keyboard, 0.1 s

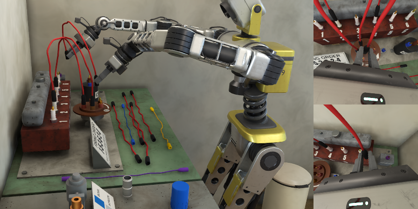R -378 372 1576, -69 65 -31, -50 -12 86, 15. L -207 408 1329, -69 72 -3, 10 13 99, 15. Base. Camera 608, 2 35 94, 100 -4 0

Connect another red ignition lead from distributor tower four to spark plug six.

R> a8 f7 s11 k3 e2 j1 x15 L> a15 f10 w3 i2 q2 j2 x15
